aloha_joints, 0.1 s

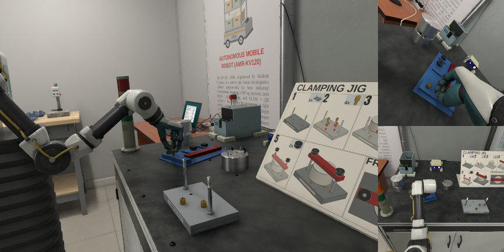R joints 27 8 100 15 -85 -13, 568 -249 25, 8 -3 -100, 96 27 6, 3, tips 15 38 124, 24 53 125, 7 59 125, -10 42 57, -22 41 51. Torso joints 362. Base. Camera 221 -1089 282, 44 88 -19, 89 -46 -6
[0.473, 0.134, 1.746, 0.267, -1.485, -0.231, 0.03, 0.015, 0.038, 0.124, 0.024, 0.053, 0.125, 0.007, 0.059, 0.125, -0.010, 0.042, 0.057, -0.022, 0.041, 0.051, 0.362, 0.000, 0.000, 0.000]

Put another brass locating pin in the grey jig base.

[0.496, 0.185, 1.775, 0.317, -1.533, -0.210, 0.00, 0.016, 0.050, 0.120, 0.023, 0.049, 0.124, 0.006, 0.051, 0.122, -0.011, 0.043, 0.056, -0.022, 0.042, 0.051, 0.362, 0.000, 0.000, 0.000]
